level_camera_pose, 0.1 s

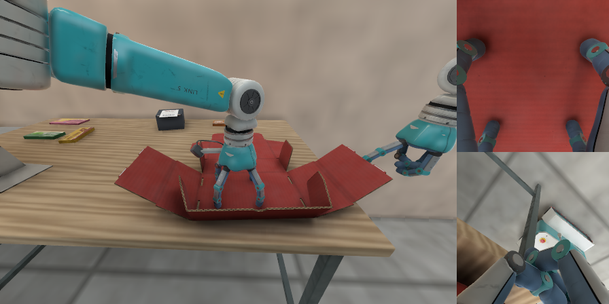R 397 231 325, -12 99 2, -8 1 -100, 0, tips 0 25 79, -13 0 93, 0 -1 108, -96 0 108. L 21 272 321, 0 100 0, -73 0 68, 113, tips 0 63 123, 64 0 123, 0 -63 123, -63 0 123. Base. Head -2 28. Camera 1067, 0 47 88, 100 0 0
R599558331488599502492501400000t500500500i500500500m500500500r500500500 L505568330500600500427500568113t500500500i500500500m500500500r500500500 B500500500 E500500

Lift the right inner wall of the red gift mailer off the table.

R592551331488599501492500400000t500498506i495500488m500490489r496500496 L505571330500600500427500568113i487500502r506500502
